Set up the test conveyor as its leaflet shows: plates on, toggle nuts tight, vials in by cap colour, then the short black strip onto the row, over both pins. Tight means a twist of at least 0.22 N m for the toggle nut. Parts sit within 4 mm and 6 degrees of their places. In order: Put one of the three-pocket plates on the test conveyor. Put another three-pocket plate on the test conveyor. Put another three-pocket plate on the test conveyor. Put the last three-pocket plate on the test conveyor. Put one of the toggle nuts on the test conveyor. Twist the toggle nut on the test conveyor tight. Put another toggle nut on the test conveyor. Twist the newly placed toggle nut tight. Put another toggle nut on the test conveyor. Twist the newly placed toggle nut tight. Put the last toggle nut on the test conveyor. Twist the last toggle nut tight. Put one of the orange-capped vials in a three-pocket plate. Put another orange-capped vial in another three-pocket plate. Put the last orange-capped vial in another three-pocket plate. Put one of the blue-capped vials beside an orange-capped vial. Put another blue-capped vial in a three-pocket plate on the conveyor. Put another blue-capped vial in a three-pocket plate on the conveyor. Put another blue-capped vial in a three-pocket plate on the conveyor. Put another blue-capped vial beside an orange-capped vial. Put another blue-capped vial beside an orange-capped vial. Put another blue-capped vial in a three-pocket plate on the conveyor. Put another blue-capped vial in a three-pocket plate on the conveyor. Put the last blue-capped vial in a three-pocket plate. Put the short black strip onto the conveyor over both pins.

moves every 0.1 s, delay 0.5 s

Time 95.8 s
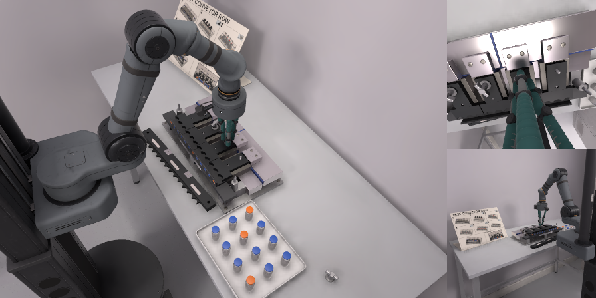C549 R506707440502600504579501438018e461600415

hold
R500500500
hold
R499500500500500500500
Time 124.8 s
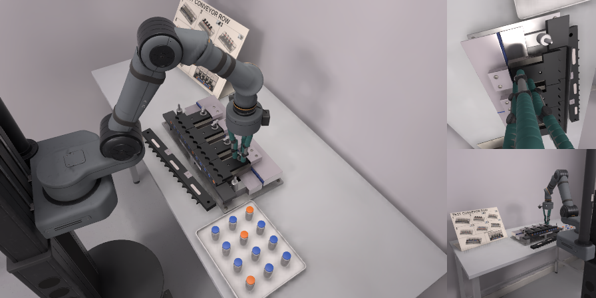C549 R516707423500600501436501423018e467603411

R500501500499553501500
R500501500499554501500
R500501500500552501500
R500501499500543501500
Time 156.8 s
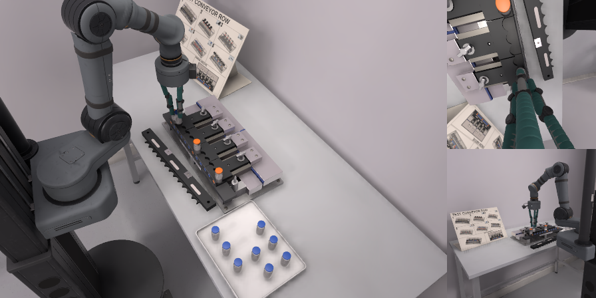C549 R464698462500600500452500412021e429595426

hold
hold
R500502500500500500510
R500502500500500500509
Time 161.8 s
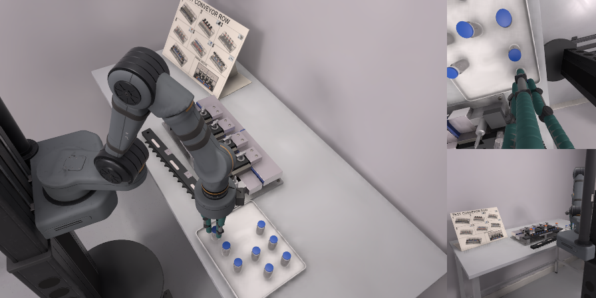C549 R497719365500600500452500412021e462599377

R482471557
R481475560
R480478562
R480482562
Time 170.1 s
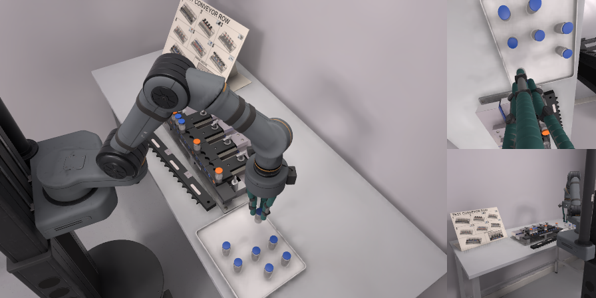C549 R525701375502600500453501412021e472603384

R463486551
R462489553
R462492553
R461497553
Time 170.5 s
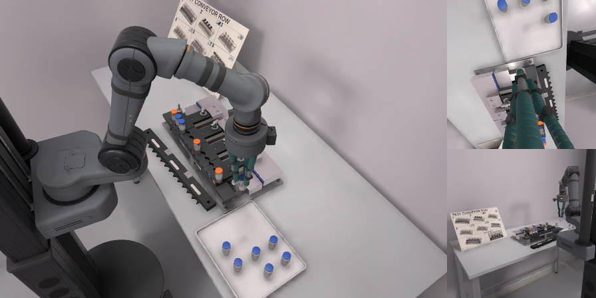C549 R511688394502600500452501412021e455596395

R462501552
R462505552500500501500
R463510551
R468518545
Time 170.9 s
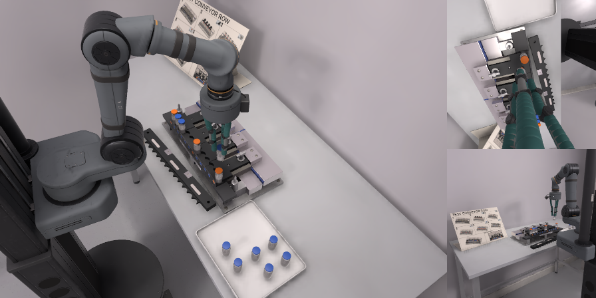C549 R496683416501600500452500412021e440595403

R473524537
R482526524
R490525513
R497515505
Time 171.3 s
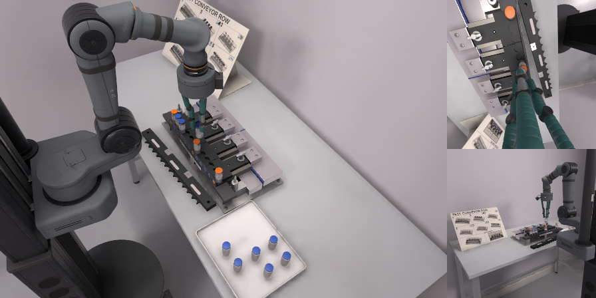C549 R480685438501600499452499412021e431595411

R500505501
hold
hold
R499504501
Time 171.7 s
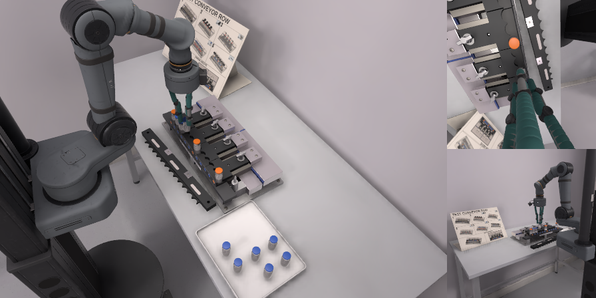C549 R471696450500600499453499412021e431595419

R498508503
R498510503
R499510501
R500509500
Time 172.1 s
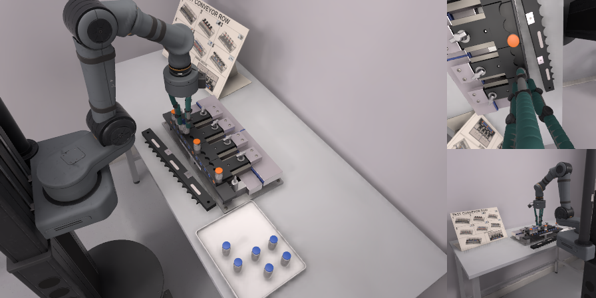C549 R471697450500600500452500412021e431595419

R500509499
R500506500
hold
hold
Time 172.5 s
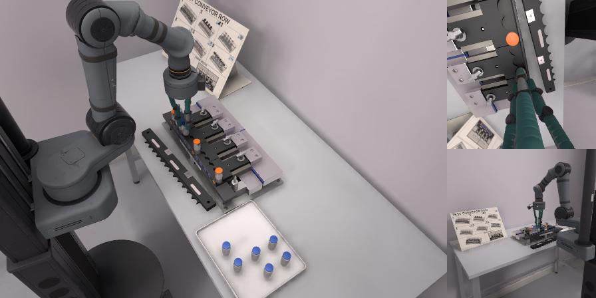C549 R471701451500600500452500412021e432595421

R500501500500500500510
R500501500500500500509
hold
hold
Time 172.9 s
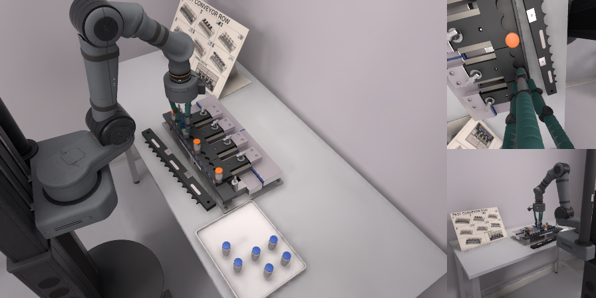C549 R471703451500600500452500412021e433595422

hold
hold
hold
hold
R503488491
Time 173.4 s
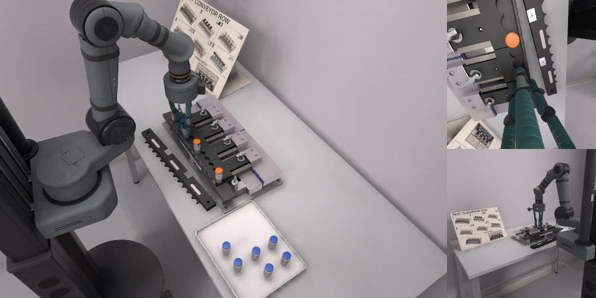C549 R471704451500600500452500412030e433595422

R507478480500500500506
R514481461
R520490446
R522498439
R522501437
R521503438
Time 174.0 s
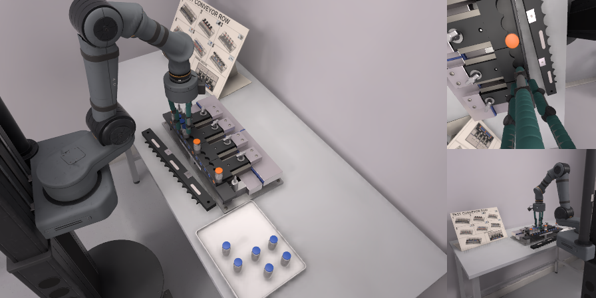C549 R471700449501600500452500412030e431595418

R521505437
R522507438
R522508437
R522509438
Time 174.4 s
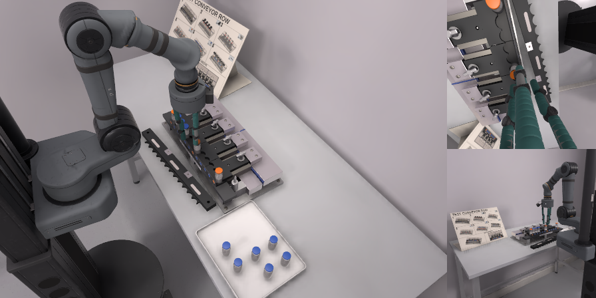C549 R479697426500600501453501412036e432595406

R521510439
R521512439
R521514439
R520516445
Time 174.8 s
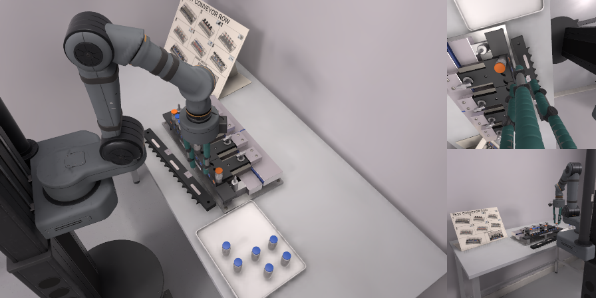C549 R489699400500600501453501412036e440595396

R517517452
R513519464
R509518476
R505512489
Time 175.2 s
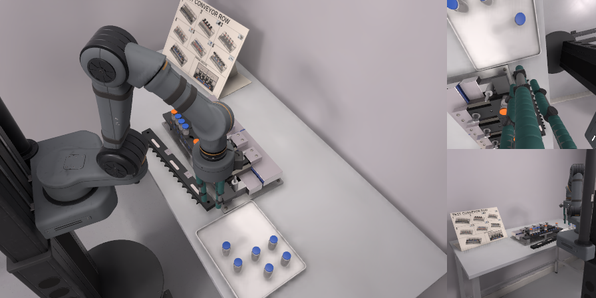C549 R497704373500600500453500412036e453596382

R502504497
hold
hold
R499508500
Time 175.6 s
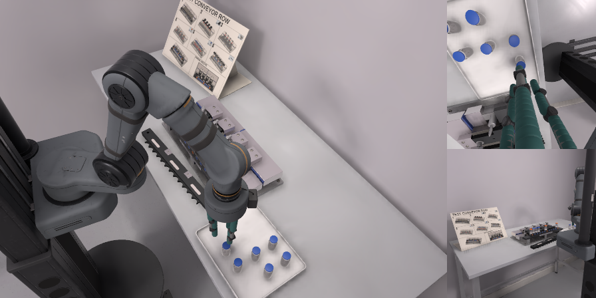C549 R504711355499600500453500412036e464600371

R499515500
R499514501
R500509501500501500500
hold
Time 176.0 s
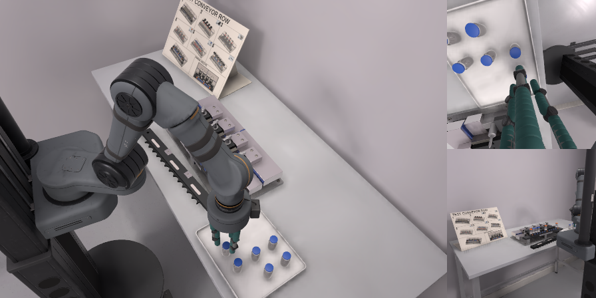C549 R505713353500600500452500412036e465600370

hold
R500500500
R500500500500500500481
hold
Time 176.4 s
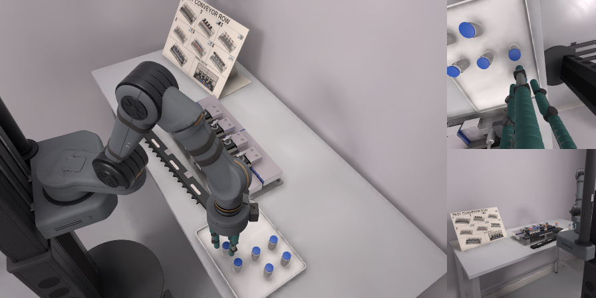C549 R504718353500600500452500412036e468602369

hold
hold
hold
hold
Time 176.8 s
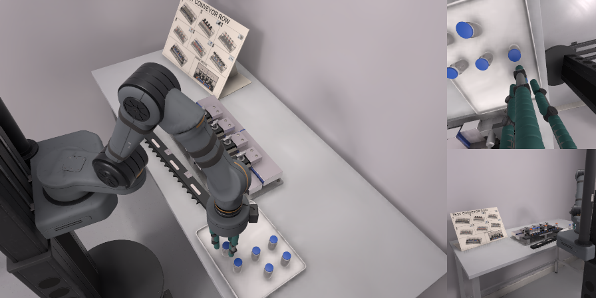C549 R504719353500600500452500412036e468602369

hold
hold
hold
hold
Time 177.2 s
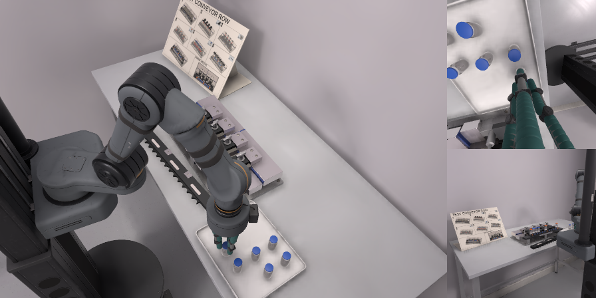C549 R504719353500600500452500412021e468602369

R499485504
R497469510
R492460524
R488460536
R485465545
R484469550
R483473553
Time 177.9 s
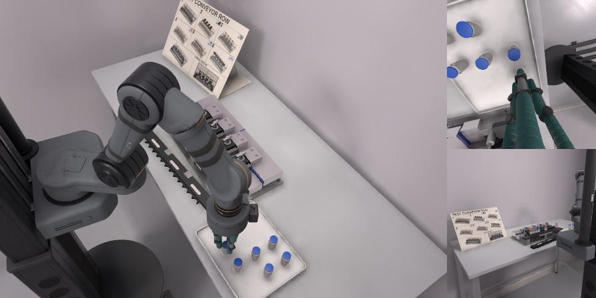C549 R504715354500600500452500412021e463600372

R482476555
R482480556
R482482557
R481485557
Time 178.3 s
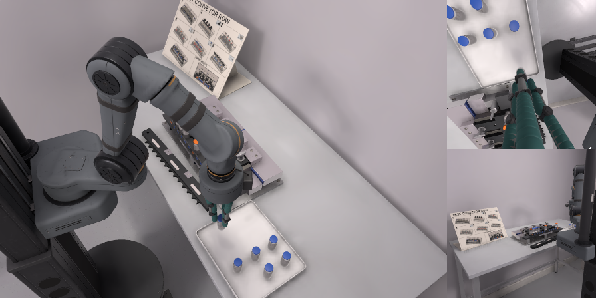C549 R499699370501600499452500412021e447595385

R481487557
R481491558
R481495559
R482501558
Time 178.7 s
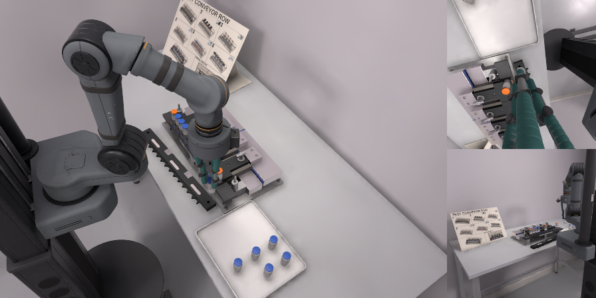C549 R491689393501600499452500412021e435595395

R482507556
R484517548
R487524538
R492527523
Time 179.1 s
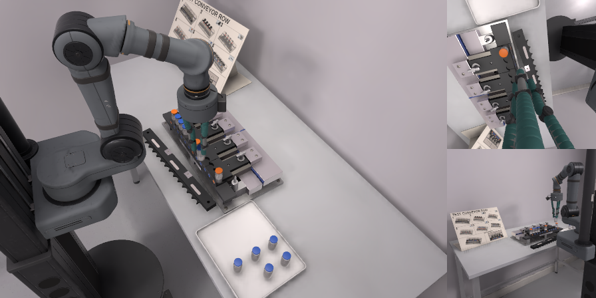C549 R483684418500600499452499413021e429595404

R497525511
R499516503
hold
hold
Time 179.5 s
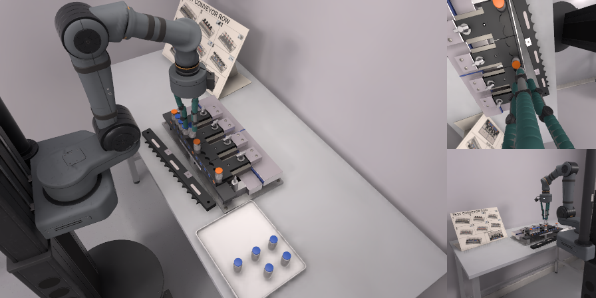C549 R476689440500600498452499412021e430595413

hold
hold
hold
R501500500
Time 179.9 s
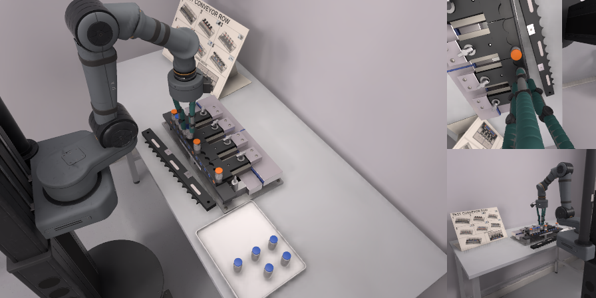C549 R475697444500600500452500412021e432595416

hold
hold
hold
R499504501
R498507503
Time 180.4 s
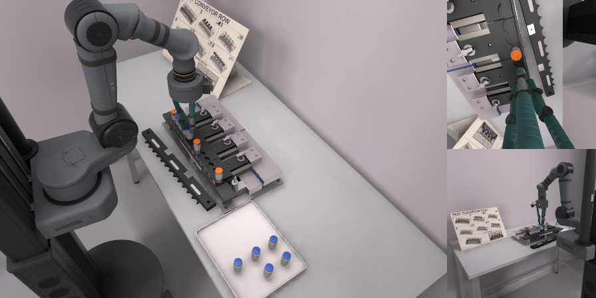C549 R475697444500600500452500412021e432595416

R498509503
R499510501
R500510500
R500509500
R500505500
